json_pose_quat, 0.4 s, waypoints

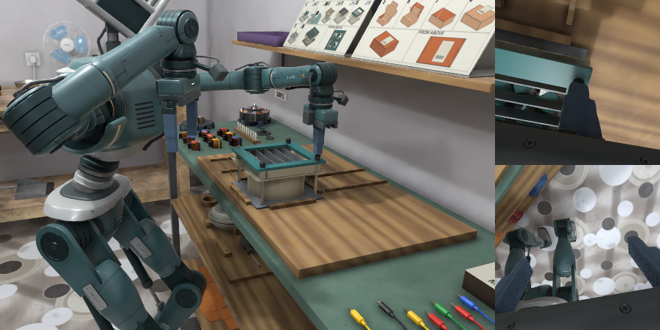R 300 -268 1099, 0 0 -100, 0 -100 0, 110. L 556 120 973, 0 1 -100, 53 -85 -1, 0. Base. Camera 586 -1072 1333, -18 93 -33, 98 19 1
{"right": {"position": [0.300, -0.268, 1.099], "rotation": [0.000, -1.000, 0.000, 0.000], "gripper": 0.110}, "left": {"position": [0.556, 0.120, 0.973], "rotation": [0.003, -0.961, -0.278, 0.001], "gripper": 0.000}, "base": [0.000, 0.000, 0.000]}

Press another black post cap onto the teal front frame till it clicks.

{"right": {"position": [0.299, -0.268, 1.099]}, "left": {"position": [0.557, 0.120, 0.976], "rotation": [-0.001, -0.961, -0.278, -0.002], "gripper": 0.025}, "base": [0.000, 0.000, 0.001]}
